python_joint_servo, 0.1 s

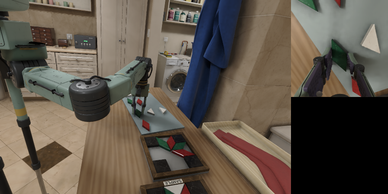R joints 57 91 -83 113 93 -96 -9, 677 0 34, 0 0 -100, 91 -41 0, 33. Torso joints 615. Base. Camera 468 -664 422, 31 86 -40, 95 -30 10
arm.servo_j([0.988, 1.583, -1.457, 1.978, 1.631, -1.670, -0.160])
arm.gripper.move(0.033)
torso.move(0.615)
base.move(0.000, 0.000, 0.000)

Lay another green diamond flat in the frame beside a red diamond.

arm.servo_j([0.993, 1.595, -1.434, 1.971, 1.651, -1.686, -0.173])
arm.gripper.move(0.026)
